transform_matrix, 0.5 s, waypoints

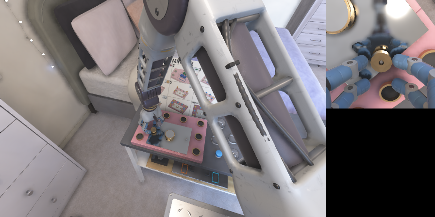R 621 376 52, 0 0 -100, -73 68 0, 31, tips 18 -24 146, 18 23 146, -18 23 146, -18 -23 146. Base. Camera 247 211 672, 62 18 -76, 28 -96 0
matrix: -0.683 -0.731 0.000 0.621 -0.731 0.683 -0.004 0.376 0.003 -0.002 -1.000 0.052; gripper: 0.031; thumb: 0.018 -0.024 0.146; index: 0.018 0.023 0.146; middle: -0.018 0.023 0.146; ring: -0.018 -0.023 0.146
base: 0.000 0.000 0.000

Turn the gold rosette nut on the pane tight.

matrix: 0.410 -0.912 0.003 0.601 -0.912 -0.410 -0.001 0.380 0.003 -0.002 -1.000 0.052
